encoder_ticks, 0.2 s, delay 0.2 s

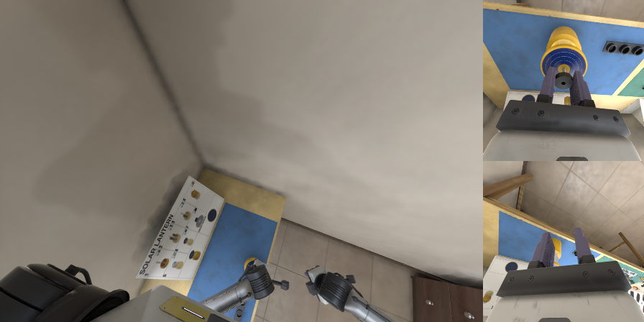R joints 17 62 -84 122 26 -63 -56, 188 -285 209, -1 1 -100, -76 -65 0, 36. L joints -24 -7 -48 97 -22 -86 130, 128 -73 176, 0 1 -100, -100 9 0, 27. Torso joints 690. Base. Camera 216 21 1014, 39 15 -91, 35 -94 0
2241,2756,1097,3436,2346,1331,1407,36,1777,1965,1506,3157,1794,1064,3532,27,690,0,0,2048

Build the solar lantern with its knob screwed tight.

2241,2755,1098,3436,2346,1331,1407,36,1780,1968,1513,3132,1801,1095,3535,0,690,0,0,2048
